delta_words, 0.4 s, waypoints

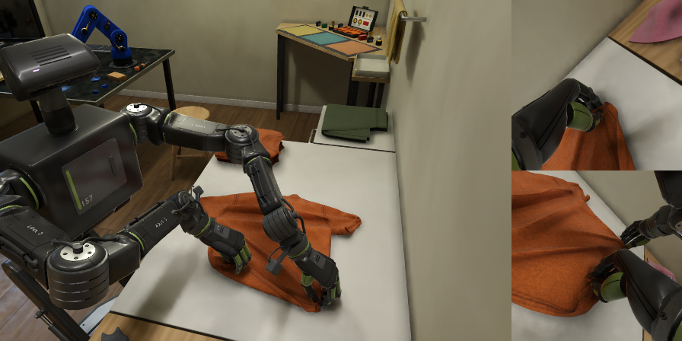R -75 750 686, 5 100 0, 99 -5 -9, 2, tips 17 45 119, 21 60 123, 4 63 123, -12 64 122, -28 65 110. L 134 763 573, -1 100 0, -94 -1 35, 2, tips 17 -44 120, 21 -59 124, 4 -61 124, -13 -61 122, -28 -64 110. Base. Camera 776, -1 56 83, 100 2 0

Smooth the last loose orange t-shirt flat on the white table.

R left 3 away 1 close 2t500507498i499492499m500495500r500495500l500495500 L left 3 away 1 close 2t500491497i499509498m500504499r500504499l501504500
